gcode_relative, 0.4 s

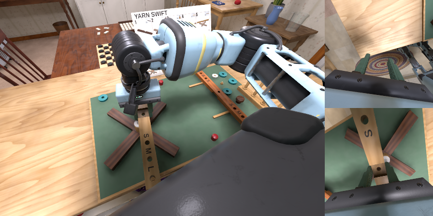R 444 -114 917, -1 -1 -100, 32 95 -1, 36. L 416 354 1025, 0 0 -100, -63 -77 0, 50. Base. Head -30 51. Camera 192 -38 1269, 54 -32 -78, -51 -86 0

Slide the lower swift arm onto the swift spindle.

T1 G91 G1 X6.6 Y19.3 Z-9.5 A0.3 B-0.1 C0.5 S0.3
